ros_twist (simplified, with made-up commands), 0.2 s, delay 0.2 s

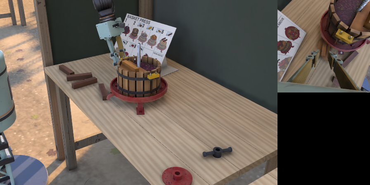R 694 -150 862, 13 -31 -94, -91 -41 1, 39. Camera -70 -1513 1531, 47 74 -47, 84 -54 0

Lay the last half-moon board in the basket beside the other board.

twist: {linear: {x: -0.001, y: -0.006, z: -0.009}, angular: {x: 0.00, y: 0.00, z: 0.00}}
gripper: {position: 0.039}
